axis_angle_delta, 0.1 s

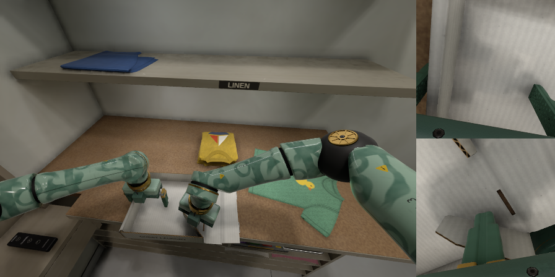R 374 71 28, -1 15 -99, -31 -94 -14, 0. L 432 253 14, 0 -1 -100, 3 -100 1, 110. Base. Head 6 40. Camera 150 9 583, 76 7 -64, 10 -100 0

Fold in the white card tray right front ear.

right position: -1.0 1.2 0.0; rotation: 0.96 0.06 0.26 0.1; gripper: 0.2
left position: 0.0 0.0 -0.5; rotation: 0.97 0.11 0.22 1.1; gripper: 11.0
base: 0.0 0.0 0.0
